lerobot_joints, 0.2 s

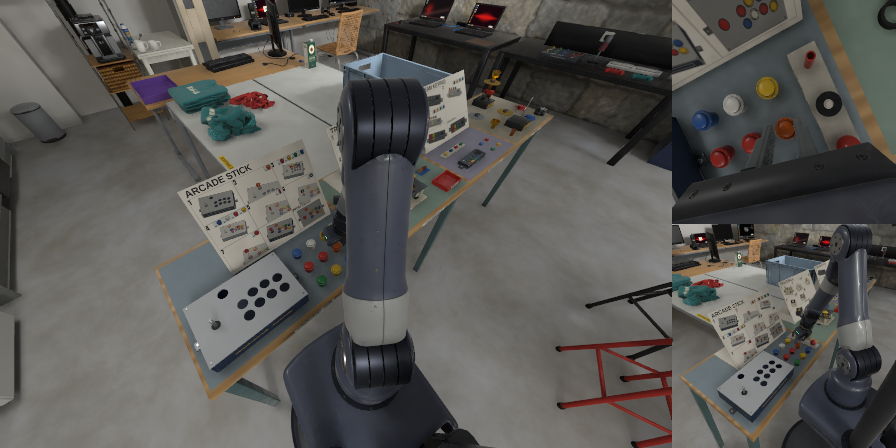R joints 25 33 116 28 17 128, 418 -132 51, 31 1 -95, 2 -100 0, 29. Torso joints 510. Camera 7 114 711, 55 -33 -77, -51 -86 0
{"j1.pos": 24.8, "j2.pos": 32.7, "j3.pos": 116.3, "j4.pos": 28.3, "j5.pos": 16.7, "j6.pos": 128.1, "grip.pos": 26, "t1.pos": 509.9}

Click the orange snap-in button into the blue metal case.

{"j1.pos": 24.9, "j2.pos": 33.7, "j3.pos": 116.4, "j4.pos": 30.0, "j5.pos": 15.8, "j6.pos": 126.1, "grip.pos": 26, "t1.pos": 509.9}
